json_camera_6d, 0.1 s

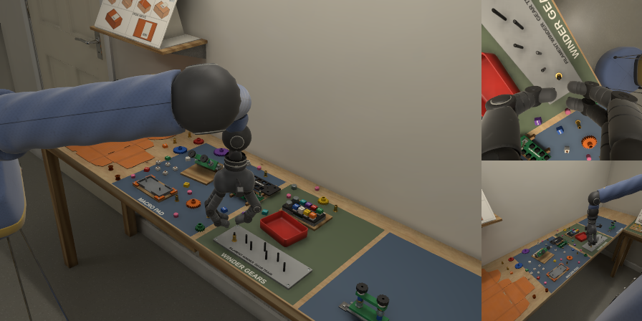R -25 175 1417, -6 90 43, -99 1 -15, 15, tips 0 -20 159, 15 18 160, -15 18 160. Base. Camera 1699, 1 -87 -49
{"arm": {"position": [-0.025, 0.175, 1.417], "rotation": [0.139, 0.436, -0.889, -0.989, 0.011, -0.149], "gripper": 0.015, "thumb": [0.000, -0.020, 0.159], "index": [0.015, 0.018, 0.160], "middle": [-0.015, 0.018, 0.160]}, "base": [0.000, 0.000, 0.000]}

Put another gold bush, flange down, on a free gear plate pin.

{"arm": {"position": [-0.054, 0.142, 1.451], "rotation": [0.046, 0.458, -0.888, -0.998, -0.012, -0.058], "gripper": 0.016, "thumb": [0.000, -0.019, 0.159], "index": [0.015, 0.019, 0.160], "middle": [-0.015, 0.018, 0.160]}, "base": [0.000, 0.000, 0.000]}
